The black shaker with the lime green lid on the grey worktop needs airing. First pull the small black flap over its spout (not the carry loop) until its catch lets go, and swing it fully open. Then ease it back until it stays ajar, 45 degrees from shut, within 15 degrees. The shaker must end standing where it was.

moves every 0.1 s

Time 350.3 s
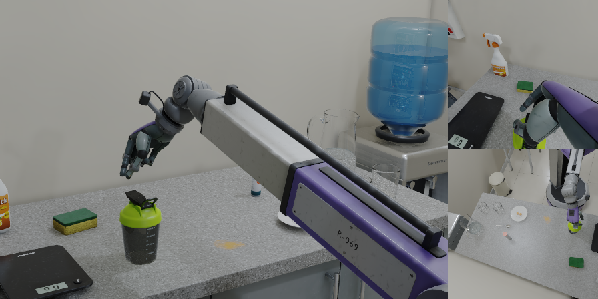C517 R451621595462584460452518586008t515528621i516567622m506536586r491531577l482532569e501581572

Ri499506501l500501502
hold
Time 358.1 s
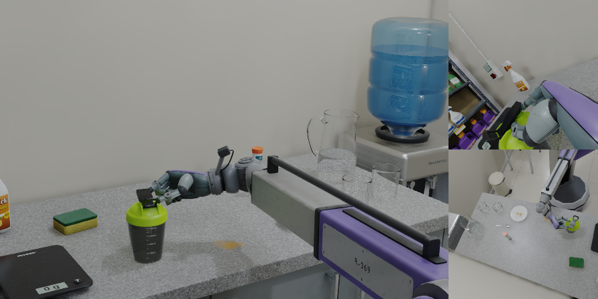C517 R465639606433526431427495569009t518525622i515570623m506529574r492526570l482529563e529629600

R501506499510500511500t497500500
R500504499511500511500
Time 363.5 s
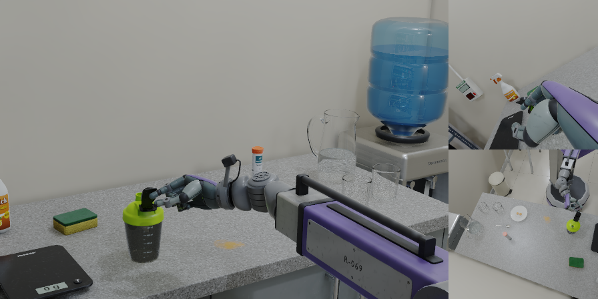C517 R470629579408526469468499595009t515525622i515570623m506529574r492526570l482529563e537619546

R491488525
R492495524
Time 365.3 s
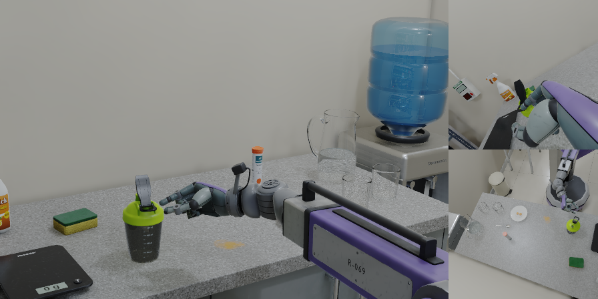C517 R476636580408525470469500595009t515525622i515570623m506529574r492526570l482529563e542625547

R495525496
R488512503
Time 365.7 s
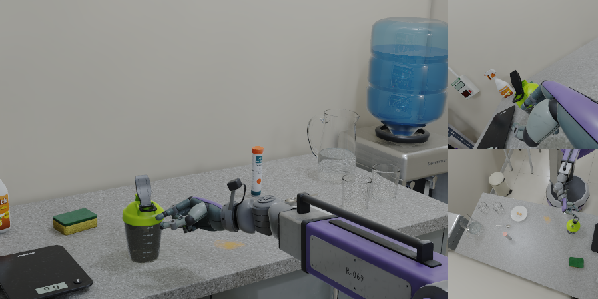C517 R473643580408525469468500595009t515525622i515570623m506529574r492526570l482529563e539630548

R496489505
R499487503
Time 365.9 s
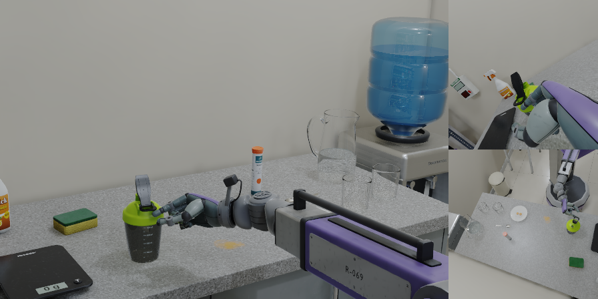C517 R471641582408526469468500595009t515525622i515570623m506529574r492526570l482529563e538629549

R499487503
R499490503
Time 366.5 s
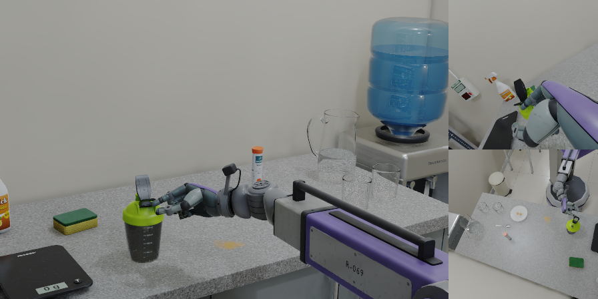C517 R470636584408526469468500595009t515525622i515570623m506529574r492526570l482529563e537625551

hold
hold
R500499500
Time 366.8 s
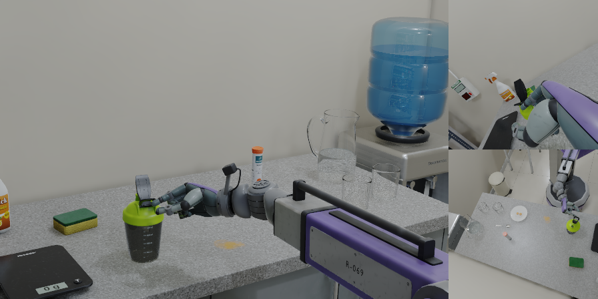C517 R470636584408526469468500595009t515525622i515570623m506529574r492526570l482529563e537625551

R500498500
hold
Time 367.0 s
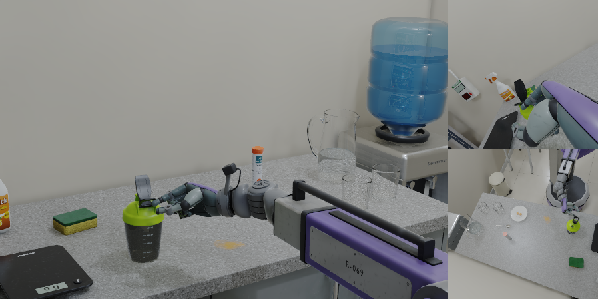C517 R470636584408526469468500595009t515525622i515570623m506529574r492526570l482529563e537625551

R500498500
hold
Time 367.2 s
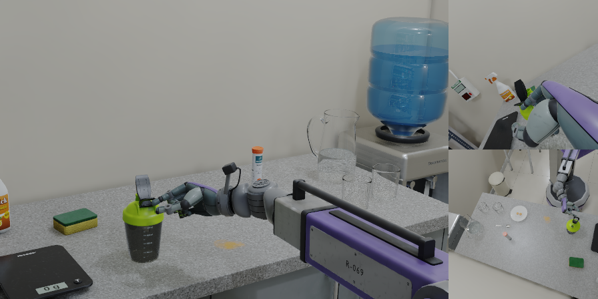C517 R470636584408526469468500595009t515525622i515570623m506529574r492526570l482529563e537625551

hold
hold
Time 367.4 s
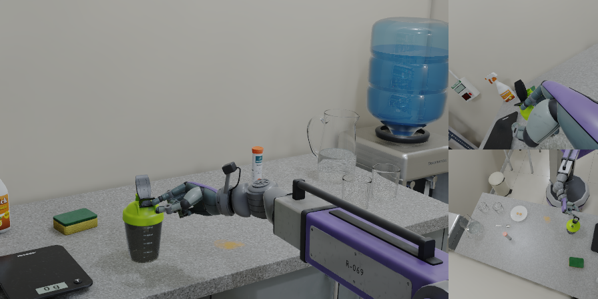C517 R470635584408526469468500595009t515525622i515570623m506529574r492526570l482529563e537624551

R506499498
R513498497501500499500
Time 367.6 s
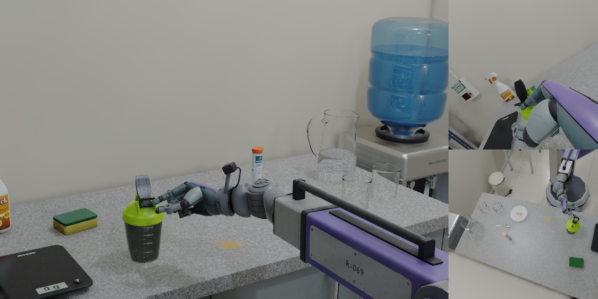C517 R471635584408526469468500595009t515525622i515570623m506529574r492526570l482529563e538624551

R523491503502499495500
R531483511503497492500
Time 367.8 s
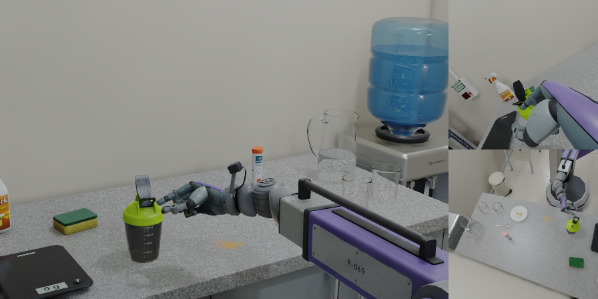C517 R475635584409528469468499595009t515525622i515570623m506529574r492526570l482529563e541623551

R535475523504495489500
R533472530505494488500
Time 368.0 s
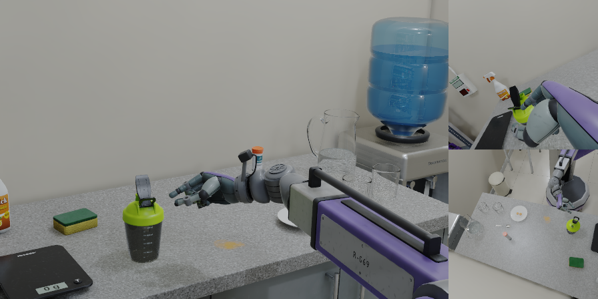C517 R482630588412535467465499594009t515525622i515570623m506529574r492526570l482529563e546616555

R526472532505495488500
R519475530505496489500
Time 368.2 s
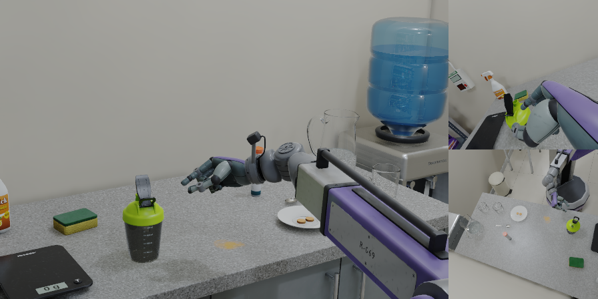C517 R487625594417543466462499592009t515525622i515570623m506529574r492526570l482529563e549609563

R512479526505497490500
R507482522504498492500
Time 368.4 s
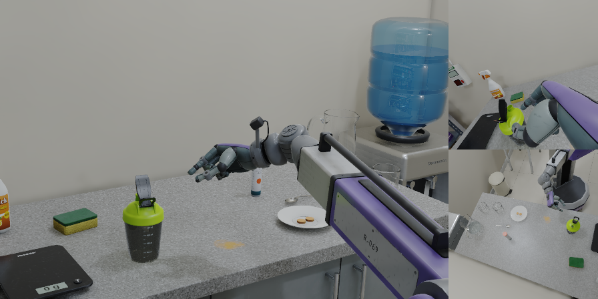C517 R490621600421550465459499591009t515525622i515570623m506529574r492526570l482529563e550602569

R503489513502499495500
R501495505501500498500
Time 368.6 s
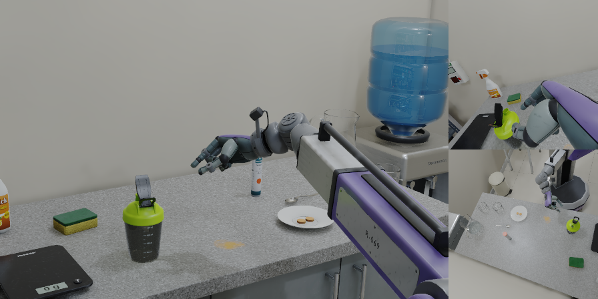C517 R491619603423554466459499591009t515525622i515570623m506529574r492526570l482529563e550598572

hold
hold
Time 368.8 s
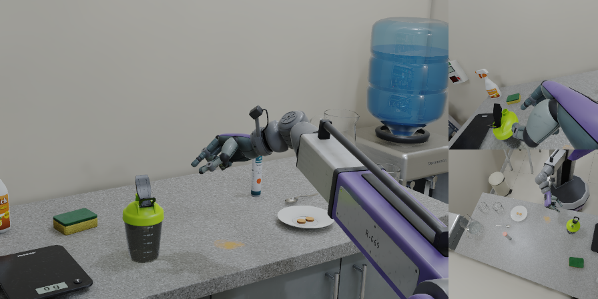C517 R491619603423555466459499591009t515525622i515570623m506529574r492526570l482529563e550598572

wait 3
R499500499
hold
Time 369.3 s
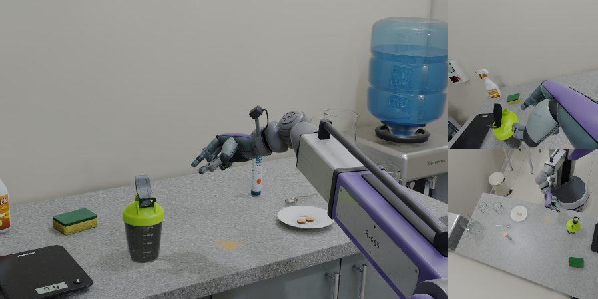C517 R491619603423554466459499591009t515525622i515570623m506529574r492526570l482529563e550598572

hold
hold
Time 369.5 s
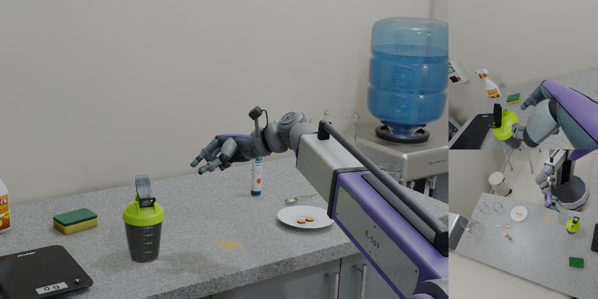C517 R491619603423554466459499591009t515525622i515570623m506529574r492526570l482529563e550598572

hold
hold
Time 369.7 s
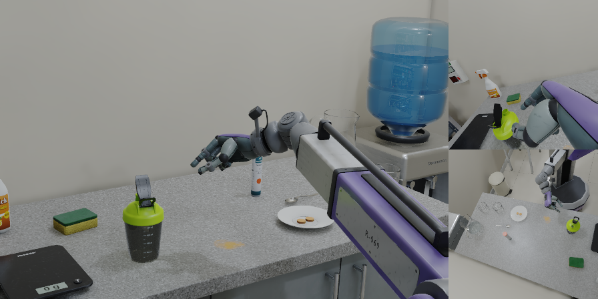C517 R491619603423554466459499591009t515525622i515570623m506529574r492526570l482529563e550598572

hold
hold
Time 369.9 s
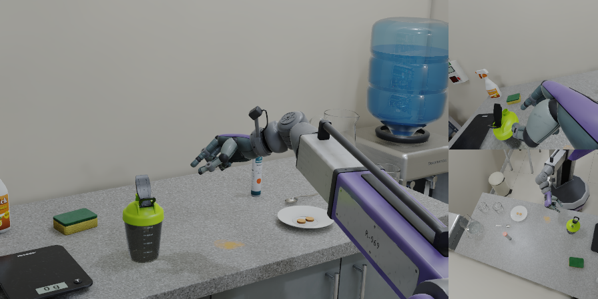C517 R491619603423554466459499591009t515525622i515570623m506529574r492526570l482529563e550598572

hold
hold
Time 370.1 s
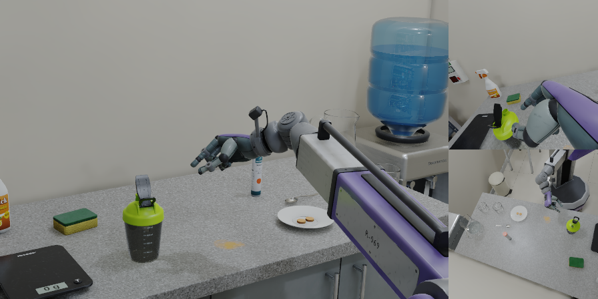C517 R491619603423554466459499591009t515525622i515570623m506529574r492526570l482529563e550598572

done
